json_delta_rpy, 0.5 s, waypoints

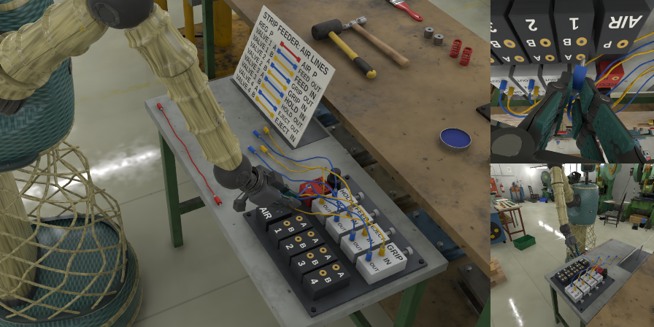R 719 -439 897, 63 19 -75, -5 98 20, 12. Base. Camera 431 -1489 2052, 12 72 -69, 99 -16 0

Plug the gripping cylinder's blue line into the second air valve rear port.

{"arm": {"position": {"x": 18.8, "y": -38.4, "z": -16.3}, "rotation": {"roll": -4.3, "pitch": -19.0, "yaw": 11.5}, "grip": 0.00}, "base": {"forward": 0.1, "left": 0.0, "turn_left": 0.0}}
